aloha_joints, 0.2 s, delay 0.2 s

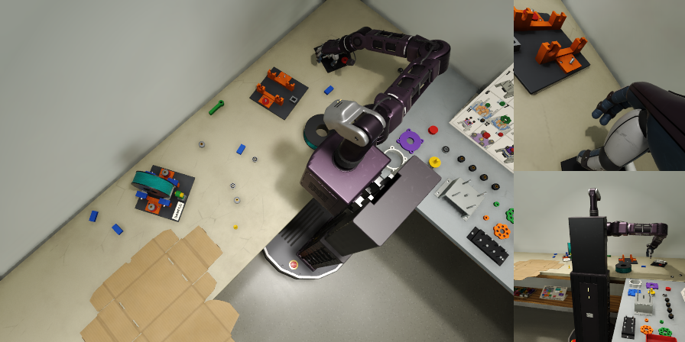R joints 69 92 -95 100 105 -29 -29, 403 -419 79, 0 0 -100, 92 39 0, 40, tips 12 13 105, 20 66 106, 6 66 105, -8 34 56, -18 32 50. Torso joints 691. Base. Camera -6 358 1305, 21 -20 -96, -70 -71 -1
[1.198, 1.612, -1.660, 1.739, 1.838, -0.505, -0.507, 0.50, 0.012, 0.013, 0.105, 0.020, 0.066, 0.106, 0.006, 0.066, 0.105, -0.008, 0.034, 0.056, -0.018, 0.032, 0.050, 0.691, 0.000, 0.000, 0.000]

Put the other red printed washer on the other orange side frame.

[1.198, 1.618, -1.680, 1.391, 2.351, -0.706, -1.168, 0.50, 0.012, 0.012, 0.105, 0.020, 0.066, 0.106, 0.006, 0.066, 0.105, -0.008, 0.034, 0.056, -0.018, 0.033, 0.050, 0.691, 0.000, 0.000, 0.000]
